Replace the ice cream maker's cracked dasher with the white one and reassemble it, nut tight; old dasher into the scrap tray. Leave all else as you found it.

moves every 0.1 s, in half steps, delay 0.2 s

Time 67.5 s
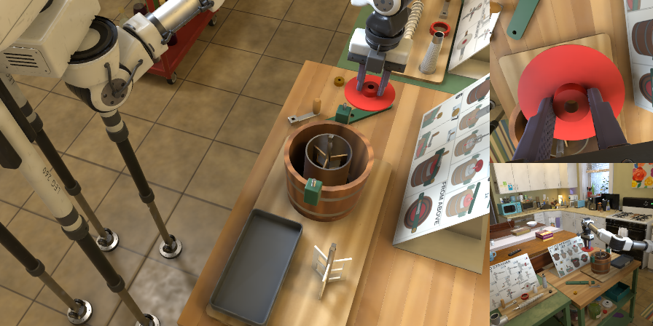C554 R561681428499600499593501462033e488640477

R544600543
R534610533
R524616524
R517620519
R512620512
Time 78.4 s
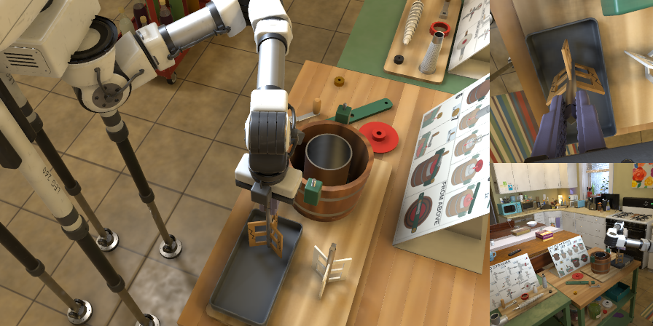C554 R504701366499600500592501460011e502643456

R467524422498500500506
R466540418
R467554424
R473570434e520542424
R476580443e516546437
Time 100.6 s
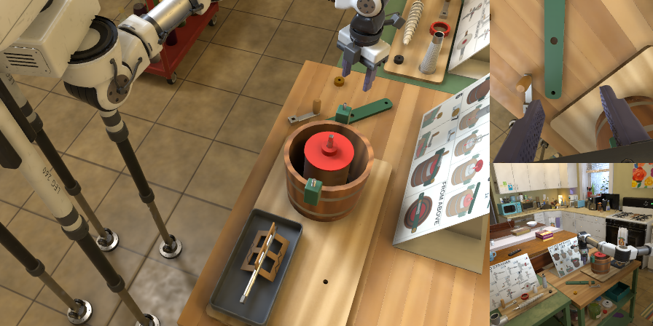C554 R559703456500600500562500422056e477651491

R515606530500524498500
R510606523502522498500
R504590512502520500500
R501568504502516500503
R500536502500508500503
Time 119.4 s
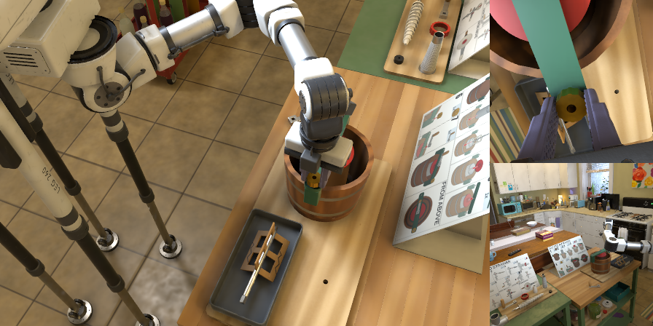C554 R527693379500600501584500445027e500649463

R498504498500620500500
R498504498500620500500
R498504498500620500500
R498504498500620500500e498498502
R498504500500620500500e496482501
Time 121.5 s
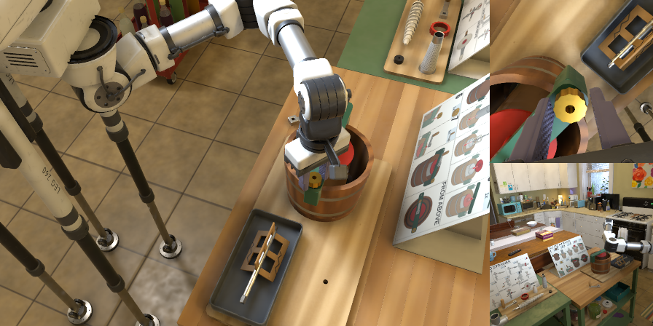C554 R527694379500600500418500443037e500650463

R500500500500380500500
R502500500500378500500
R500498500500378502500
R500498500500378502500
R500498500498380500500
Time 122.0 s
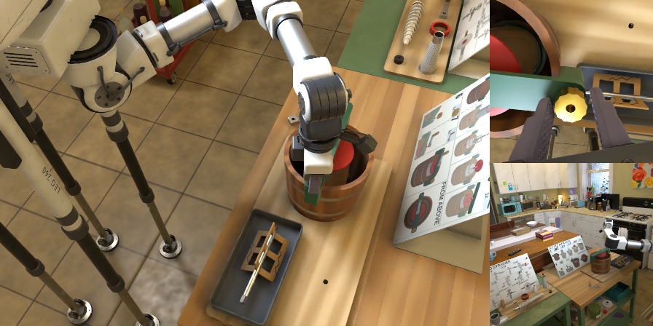C554 R527694378500600501506501400037e499644463

R500498500500380500500
R500500500500378500500
R500500500500378500500
R500500500500380500500
R500500500500380500500
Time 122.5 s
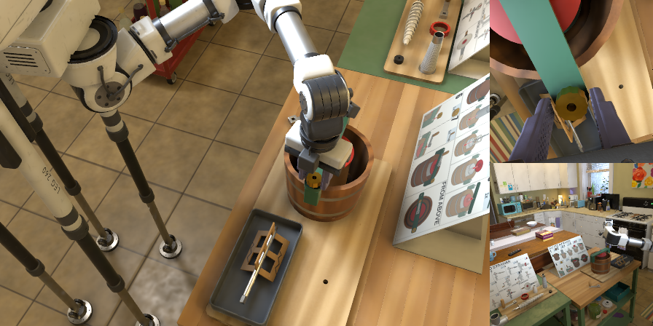C554 R527694378500600500589501455037e497637463

R500500500500378500500e496490501
R500500500500378500500e499502504
R500500500498380500500
R502500500500380500500e500504502
R500500500500378500500
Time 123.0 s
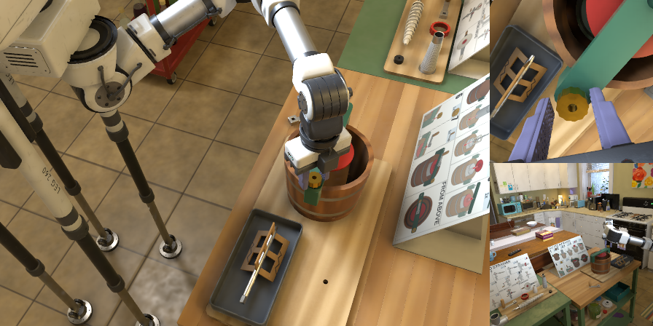C554 R527694378500600500584500555037e496632463

R500500500500378500500e502504500
R500500502500378500500e500504502
R500500500500380500500
R500500500500380500500e500500500
R500500500500380500500e502502500
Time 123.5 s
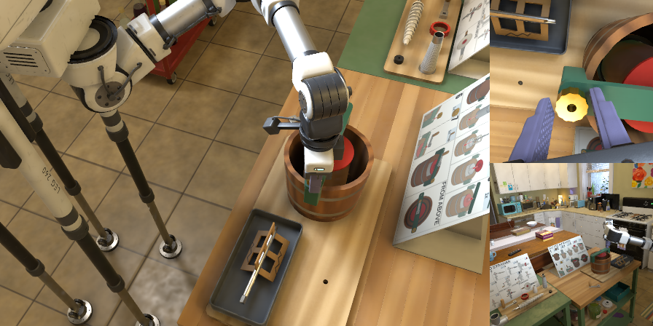C554 R527694378500600500494500600037e496632463

R498502498498378500500
R500500500500378500500e502504500
R500498500500404502500
R502500500500448502500
hold
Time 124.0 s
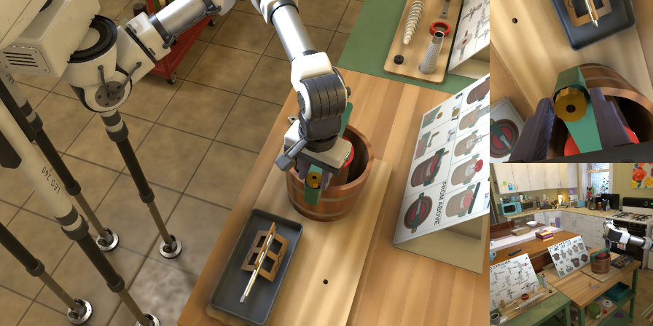C554 R527693378501600500411501546037e495631463

hold
R498500500500502500463
hold
hold
hold
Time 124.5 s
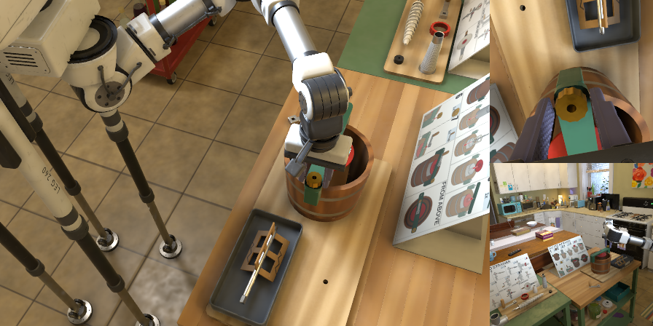C554 R527694378500600500406500534037e496632463

hold
R500500500
hold
hold
R500500500500524500500
R500500500500568500500
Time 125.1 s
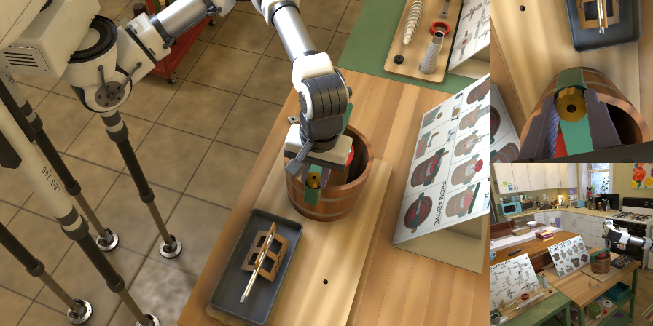C554 R527694378500600500406500534027e496632463

R500500500500606500500e509536507
R500500500500620500500
R500500500500620500500
R500500500500620498500
R500500500500622498500
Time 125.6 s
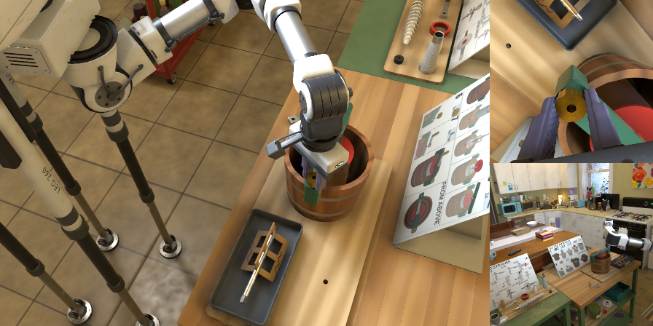C554 R527694378500600500451500587027e497637463

R500500500500622500500
R500500500500622500500
R500500500498620500500e506532501
R500500498498622500500
R500500498500622500500
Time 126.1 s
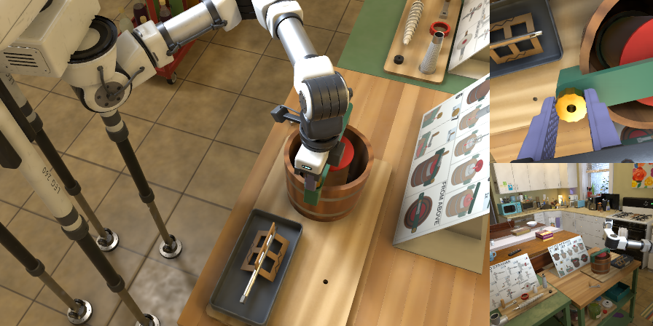C554 R527694379500600500551500586027e499644463

R500500498500622500500
R500500498498620500500
R500500498498620500500e498496502
R500500498500622500500
R500500498500622500500
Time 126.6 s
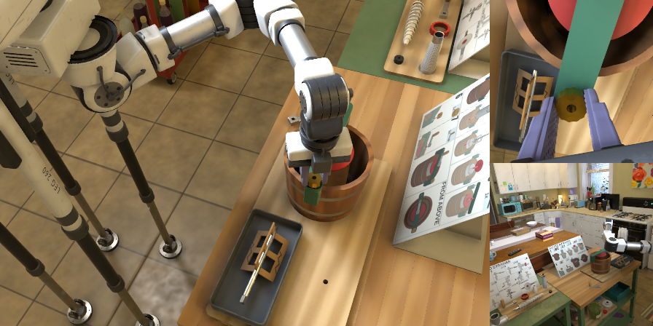C554 R527694379500600500600500499027e500650463

R500500498498622500500
R500500498500620500500e500500500
R500500498500622500500e496482503
R500500500500622500500
R500500500500622500500
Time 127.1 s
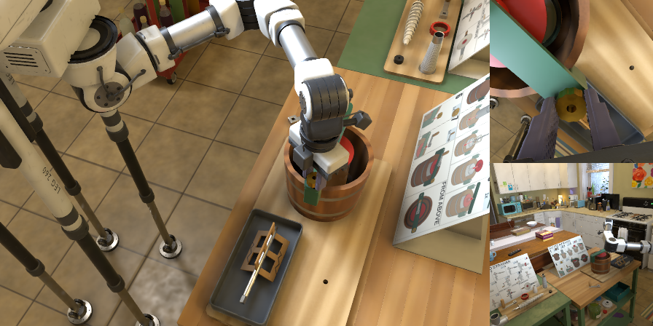C554 R527694379500600501549501413027e500650463

R498500500500620500500
R498500498500620500500e498490500
R500500500500622500500e496486503
R500500500500622500500
R500500500500596500500
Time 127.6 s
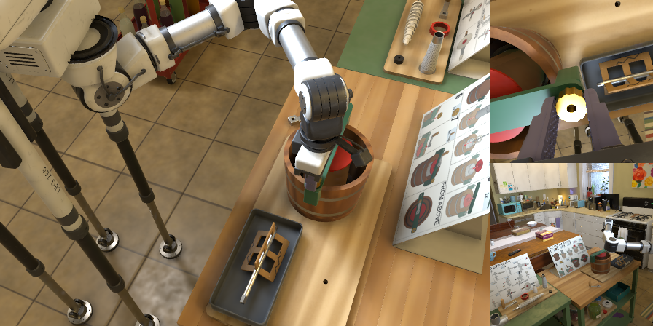C554 R527694378500600500449501414027e500650463

R500500500500552500500
hold
hold
hold
R500500500500500500510
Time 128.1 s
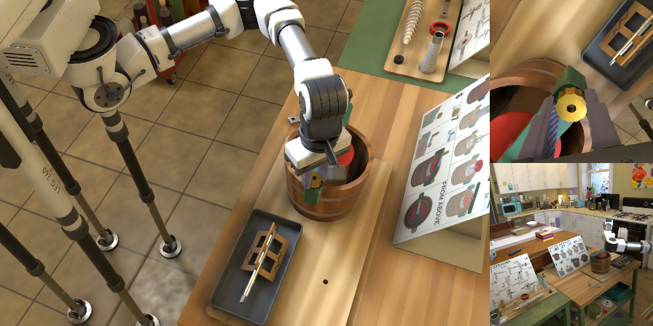C554 R527694378500600500412500453027e500650463

hold
hold
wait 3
R500500500500474500500
R500500500500430500500
R500500500500394500500
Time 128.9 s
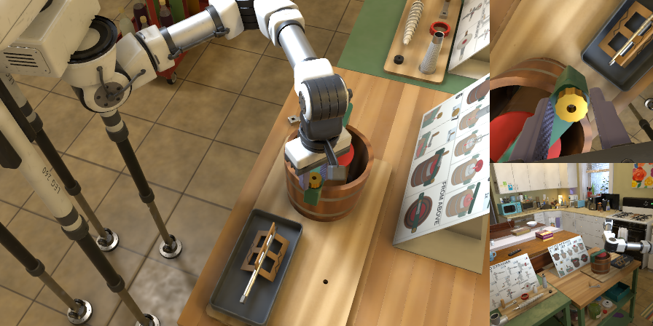C554 R527694378500600500412500453037e500650463

R500500500500380500500
R500500500500380500500
R500500500500380500500
R500500500498378500500
R500500500498378500500
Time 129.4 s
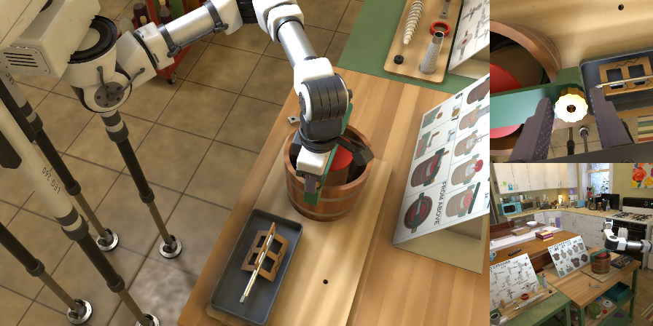C554 R527694379500600501475501403037e499646463

R500500500500380500500
R498500500500380502500
R500500500500378500500
R500500500500378500500
R500500500500380500500
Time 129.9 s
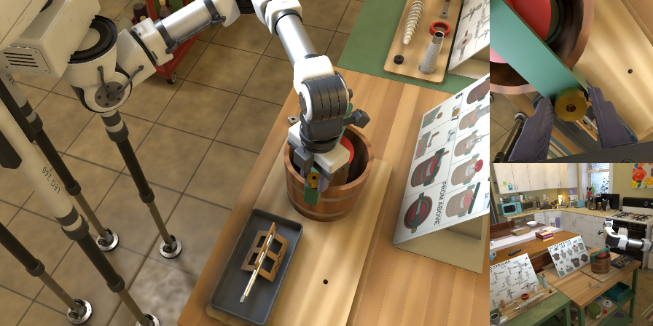C554 R527694378500600501571501429037e498639463

R500500500498380500500
R500500500498378500500e494486501
R500500500500378500500e498494500
R500500500500380500500
R500500500500380500500e500502502
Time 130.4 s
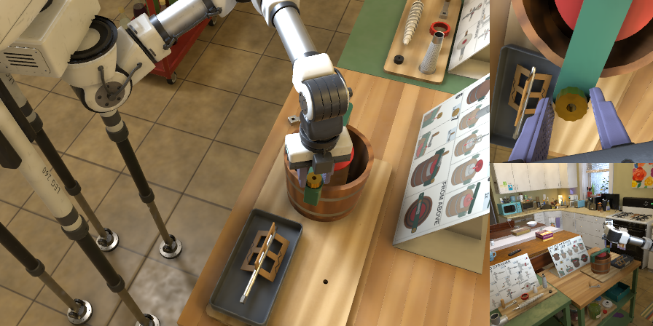C554 R527694378500600500597500526037e496632463

R500498500500378500500
R500500500500378502500e500504502
R500500500500380500500e502506500
R500500498500380500500
R500500500500378500500e500502502
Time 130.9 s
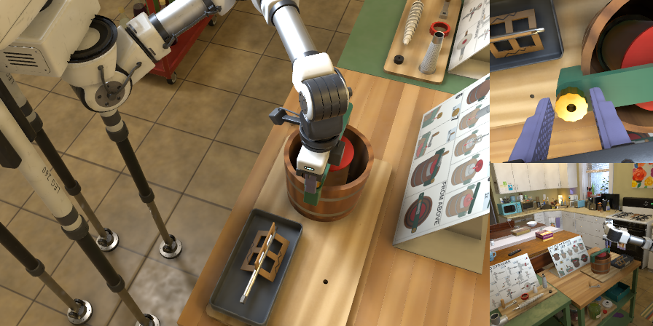C554 R527694379500600500525500597037e495631463

R500500502500378500500e500502500
R500500500500380500500
R500500500500380500500e500502500
R500500500500404500500
R500502500498448500500
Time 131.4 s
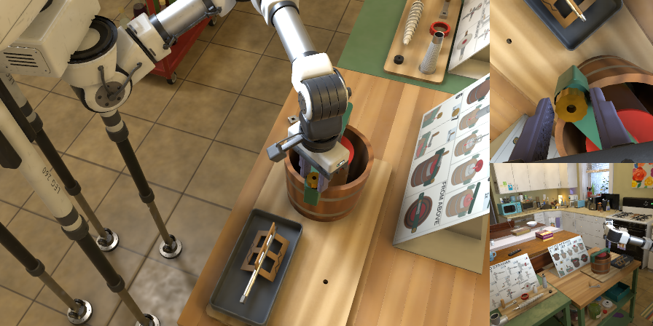C554 R527694379500600500429500571037e495631463

R502500502500484500500
hold
R500500498500500500463
hold
R500500500
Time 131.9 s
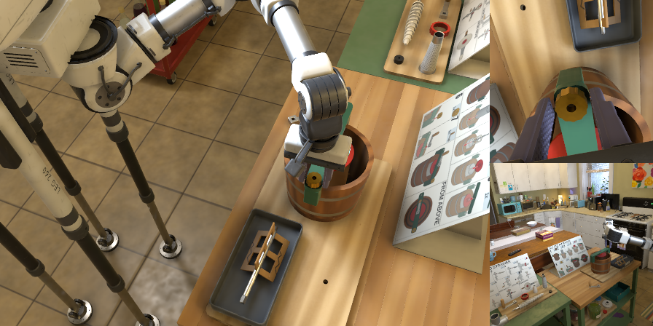C554 R527694379501600500406501534037e495631463

hold
hold
hold
R500500500500526500500e506514499
R500500500500570500500
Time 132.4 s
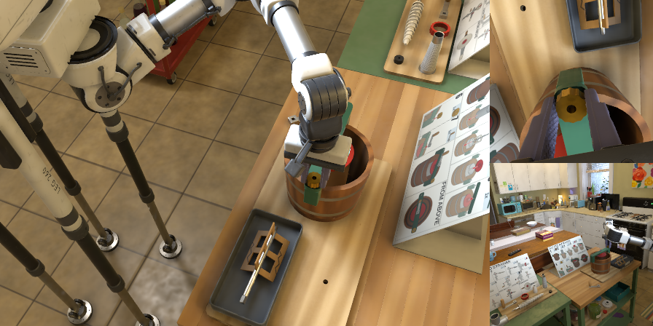C554 R527694378500600500406501534027e495632463

R500500500500606500500
R500500500500618500500
R500500500500620500500
R500500500500622500500
R500500500500622498500
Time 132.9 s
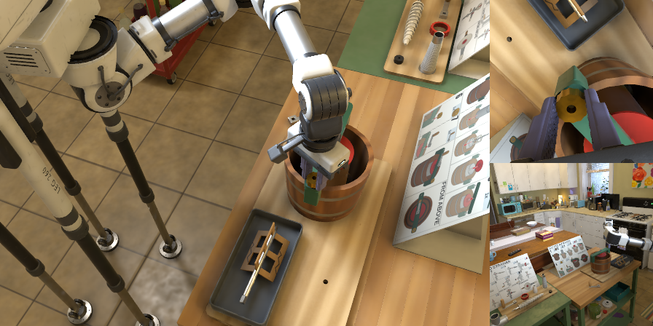C554 R527694378500600500442500582027e497637464

R500500500500622498500e508534501
R500500500500620498500
R500500500500620498500
R500500498500622498500
R500500498500622498500
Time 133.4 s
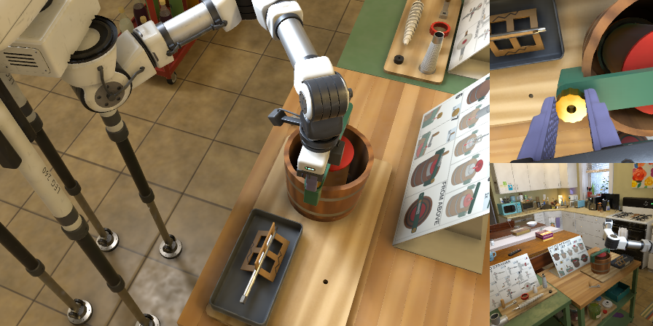C554 R527694379500600500542500591027e499645464

R500500498500622500500
R500500498500622500500
R500500498498622498500
R500500498498620500500e497492505
R500500498498620500500
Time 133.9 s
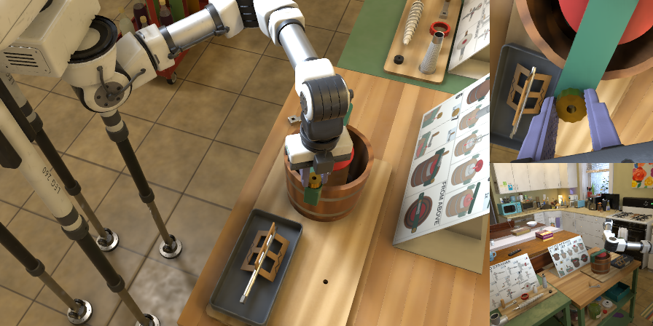C554 R527694379499600501600501509027e500649463

R500500498500622500500
R500500498500622500500
R498500498498622500500e496486503
R498500498498622500500
R498500498498622500500
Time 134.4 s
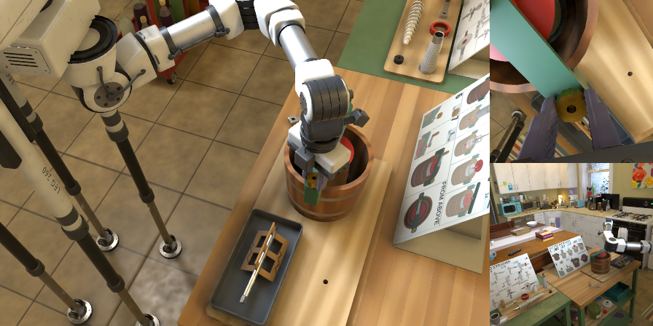C554 R527694379500600501558501419027e500650463

R498500500498620500500
R498500500498620500500
R498500500498622500500
R498500500498622500500
R498500500498596500500
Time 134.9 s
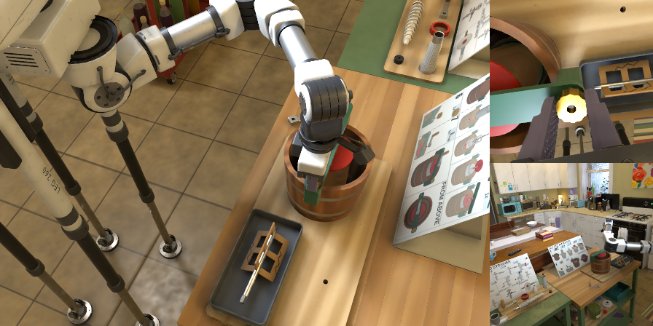C554 R527694378500600501459501409027e501651463

R498500500500552500500
hold
hold
hold
R500500500498500500510
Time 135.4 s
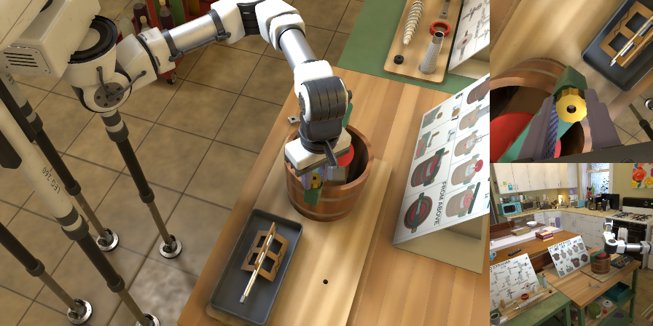C554 R527694378501600501412501453027e501653462

hold
hold
R498500500500498500500
hold
hold
R502500500500476500500
